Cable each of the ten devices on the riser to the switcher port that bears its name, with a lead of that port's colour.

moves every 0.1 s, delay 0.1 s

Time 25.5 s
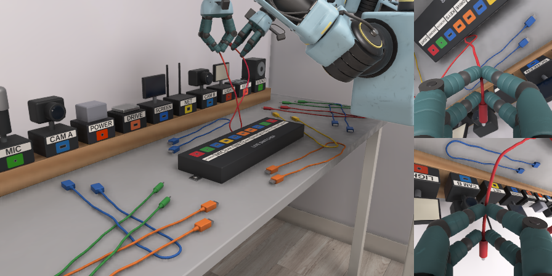C519 R524533563435574484497476403000t519496629i519510630m481509630r481492629e635500587 L506528522504600499404504472000t519504630i519491629m481491629r481509629e515481447

R482469470541466524500 L465478488499482500500
R481469469534474519500 L468480489499487500500
R482471471525482514500 L474483491
R488479479514490508500 L483488494
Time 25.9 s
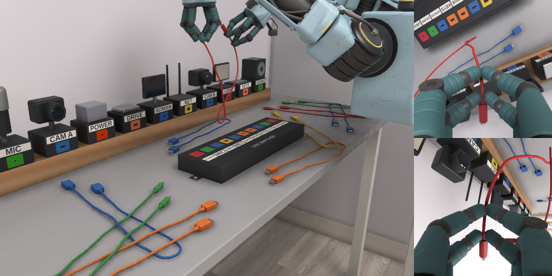C519 R517522553423562488534524409000t519496629i519510630m481509630r481492629e632497585 L493520518506600500411505454000t519504630i519491629m481491629r481509629e515481448

R494487488
hold
hold
hold
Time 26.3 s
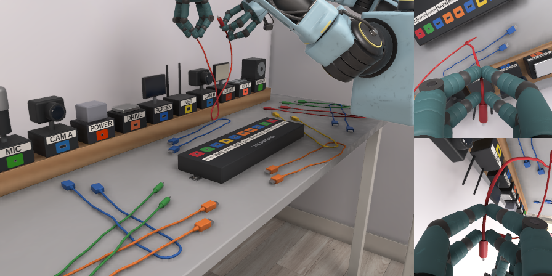C519 R515519550421560488537531412000t519496629i519510630m481509630r481492629e630495584 L491519518505600499412504453000t519504630i519491629m481491629r481509629e515481448

hold
L501499499
R501500500
hold
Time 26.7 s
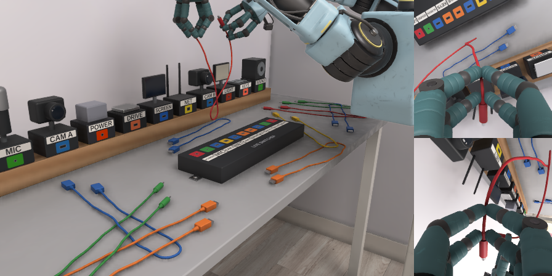C519 R515519550421560488537530412000t519496629i519510630m481509630r481492629e630495584 L491519518505600499412504453000t519504630i519491629m481491629r481509629e515481448

R501501500
hold
hold
hold
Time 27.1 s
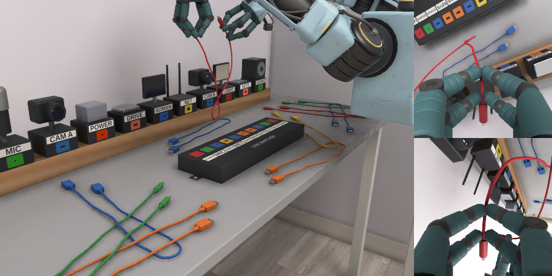C519 R515519551421560488537530412000t519496629i519510630m481509630r481492629e630496584 L491519518505600499412504453000t519504630i519491629m481491629r481509629e515481448

hold
B499501499
B496505496
B491511491
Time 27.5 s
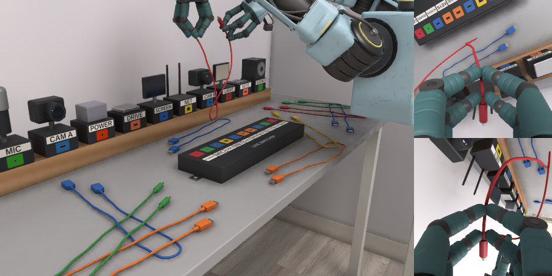C519 R515519551421560488536530412000t519496629i519510630m481509630r481492629e630496584 L491519518505600499412504453000t519504630i519491629m481491629r481509629e515481448

B486518486
R501498496 B481525482
B476531477
B472537473
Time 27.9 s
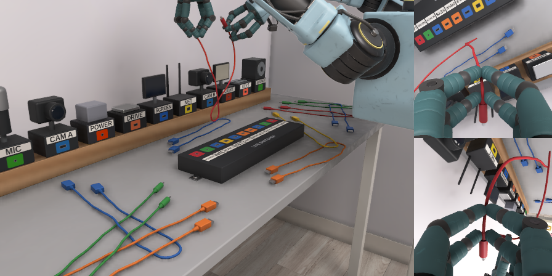C519 R518519545421560491533530410000t519496629i519510630m481509630r481492629e633495575 L492519513505600499410504457000t519504630i519491629m481491629r481509629e513481444

B469542469
B466547466
B462550462
B460554460
